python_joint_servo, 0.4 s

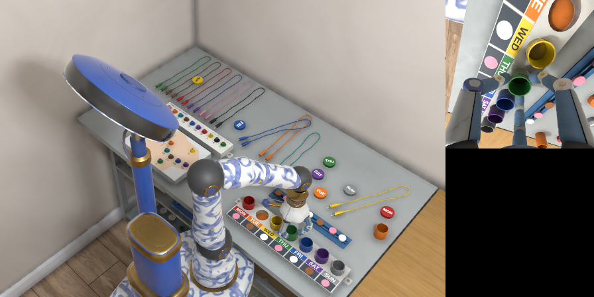R joints 10 -12 -16 134 -6 58 -23, 288 -128 52, -1 -2 -100, 100 0 -1, 36, tips 0 -26 146, 23 12 146, -23 13 146. Torso joints 346. Base. Camera -616 -625 1487, 52 46 -73, 68 -74 2
arm.servo_j([0.167, -0.216, -0.283, 2.334, -0.099, 1.015, -0.395])
arm.gripper.move(0.036)
arm.move_thumb(0.000, -0.026, 0.146)
arm.move_index(0.023, 0.012, 0.146)
arm.move_middle(-0.023, 0.013, 0.146)
torso.move(0.346)
base.move(0.000, 0.000, 0.000)

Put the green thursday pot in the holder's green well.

arm.servo_j([0.168, -0.174, -0.311, 2.321, -0.062, 1.018, -0.443])
arm.gripper.move(0.022)
arm.move_thumb(0.000, -0.018, 0.143)
arm.move_index(0.011, 0.006, 0.141)
arm.move_middle(-0.011, 0.006, 0.141)
